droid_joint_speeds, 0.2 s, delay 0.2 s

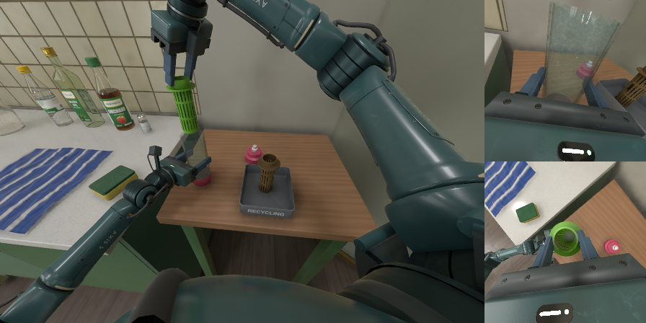R joints 108 21 -71 74 -90 93 20, 564 -51 363, 38 27 -89, 58 -82 0, 46. L joints 38 21 -51 94 -131 20 -6, 569 -54 110, 61 -78 -12, -79 -61 1, 72. Torso joints 493. Base. Head -22 41. Camera 108 -31 467, 70 -28 -66, -37 -93 0

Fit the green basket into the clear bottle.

[-0.04, 0.03, -0.01, 0.07, -0.02, -0.03, 0.03, 0.60, 0.00, 0.00, 0.00, 0.00, 0.00, 0.00, 0.00, 0.40, 0.000, 0.000, 0.000, 0.00, 0.00, 0.00]
